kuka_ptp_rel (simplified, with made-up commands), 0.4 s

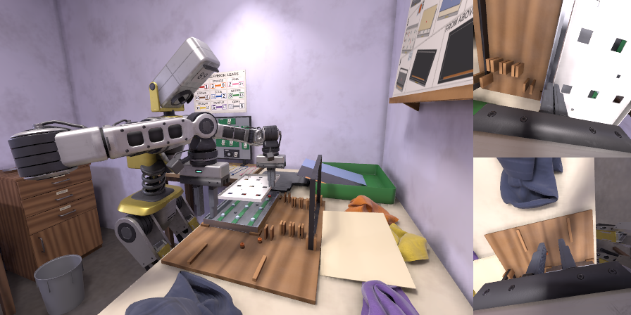R joints 102 82 -94 128 -84 96 -37, 324 -321 163, 0 0 -100, -99 11 0, 25. L joints 74 32 -74 105 77 -100 -26, 423 104 101, 2 1 -100, -99 10 -2, 1. Torso joints 355. Base. Camera 550 -805 401, -28 94 -20, 96 28 -4

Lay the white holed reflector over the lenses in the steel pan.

R: PTP_REL {A1 0.09, A2 -0.08, A3 0.07, A4 0.02, A5 0.10, A6 0.12, A7 0.11}
L: PTP_REL {A1 0.13, A2 -11.63, A3 -3.77, A4 -6.40, A5 -2.98, A6 1.89, A7 5.11}
L: GRIP(0.5)
